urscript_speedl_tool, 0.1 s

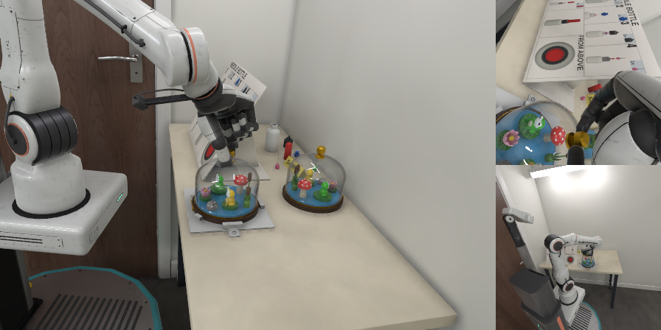R -2 326 732, 38 92 2, 12 -7 99, 10, tips 24 44 153, 25 86 156, 9 64 89, -14 60 80, -31 60 72. Base. Camera 1233, 4 42 91, 100 -9 0

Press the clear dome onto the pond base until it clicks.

speedl(in_tool([0.000, 0.000, 0.000, 0.00, 0.00, 0.00]), a=5)
rq_move(224)
set_thumb([0.000, -0.021, 0.005])
set_index([0.000, 0.027, 0.000])
set_middle([0.000, -0.010, 0.050])
set_ring([0.002, -0.017, 0.047])
set_little([0.002, -0.015, 0.035])
set_base([0.000, 0.000, 0.00])
